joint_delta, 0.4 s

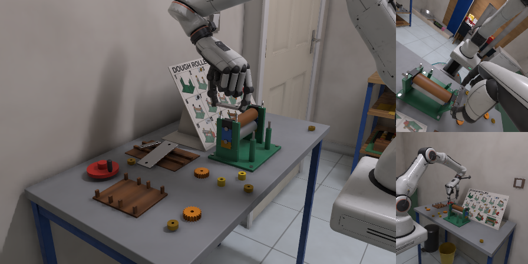R joints -6 31 77 -52 142 130, 541 36 189, -1 -1 -100, -100 -1 1, 47, tips 22 19 176, 22 111 178, 9 64 89, -14 61 80, -31 59 73. Torso joints 483. Base. Camera 51 881 496, 54 -76 -38, -81 -58 1

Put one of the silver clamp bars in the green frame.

R504501509515484515485t501513499i501487499m500500500r500500500l501500500
